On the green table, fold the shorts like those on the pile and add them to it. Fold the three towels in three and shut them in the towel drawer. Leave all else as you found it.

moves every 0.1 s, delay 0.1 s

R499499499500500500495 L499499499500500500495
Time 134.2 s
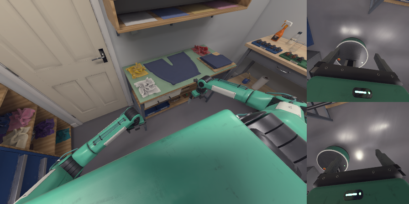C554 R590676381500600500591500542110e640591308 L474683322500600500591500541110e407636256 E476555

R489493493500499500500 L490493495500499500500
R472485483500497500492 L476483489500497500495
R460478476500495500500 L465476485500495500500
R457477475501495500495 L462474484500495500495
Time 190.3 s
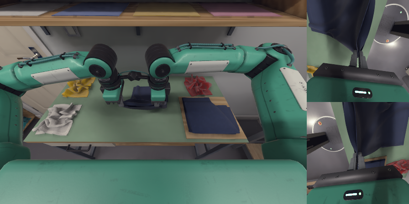C552 R507591322499600505498495600004e598547333 L468591322500600506502506400007e377556314 E500552

R500469503496500500500 L501470503496500500500e503474500
R500471503497500500500 L500470502496500500500e500473498
R501482501 L500481500
R501493499499500500500
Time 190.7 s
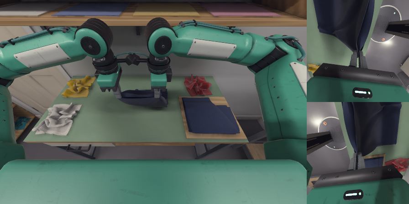C552 R507579324499600501498499600004e598541332 L468579323501600500502500400006e377544313 E500552

hold
hold
R501499499
hold
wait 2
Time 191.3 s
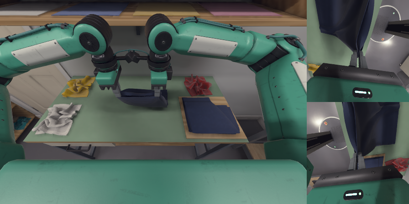C552 R507578324499600500498500600004e598540332 L468578324500600500502500400006e377543313 E500552

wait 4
R498507503 L498507502
R496515508500499499500 L496515506500499500500
R495519511 L495519509
R495519511500499500500 L495518510500498500500
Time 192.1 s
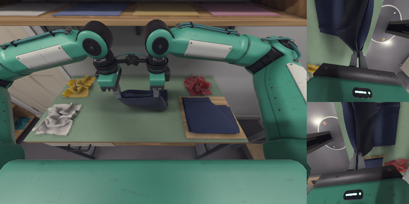C552 R505583327500600500497500600004e597542333 L466583326501600500503500400006e376545313 E500552

R496518512 L496518510
R497518513500499500500 L497517511
R497517514 L497517512500499501500
R497517515500499500500 L496517514
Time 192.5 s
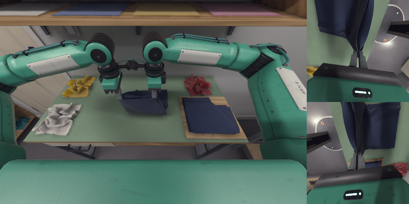C552 R503591332500600500495500600004e595547334 L465591331500600500504500400006e375550312 E500552

R497517516 L497517515500499500500
R497516517500499500500 L497516516
R498516519499499500500 L497516517499499500500
R498516520 L497515519e502505502
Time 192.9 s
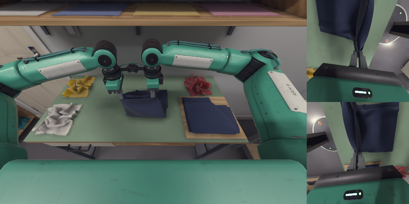C552 R502598340500600499494501600004e594552334 L463599338500600499506499400006e374554312 E500552

R499515522499500501500e497507501 L498515521499500500500
R499515522499500500500 L498514522
R499515523499500500500 L499515523499500500500
R498517524 L498517524
